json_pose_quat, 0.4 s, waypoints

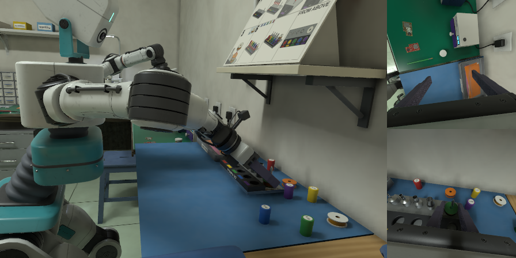R 589 -317 31, 76 -11 -65, -14 -99 0, 41. L 465 222 169, 37 -5 -93, 92 -13 37, 128. Base. Camera 111 -880 326, 37 91 -21, 93 -37 4
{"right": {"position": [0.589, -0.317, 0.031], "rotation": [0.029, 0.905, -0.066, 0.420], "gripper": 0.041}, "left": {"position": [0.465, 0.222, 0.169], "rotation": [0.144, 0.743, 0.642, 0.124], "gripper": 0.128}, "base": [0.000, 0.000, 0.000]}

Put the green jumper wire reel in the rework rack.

{"right": {"position": [0.589, -0.317, 0.032], "rotation": [0.030, 0.905, -0.063, 0.420], "gripper": 0.051}, "left": {"position": [0.465, 0.221, 0.169]}}
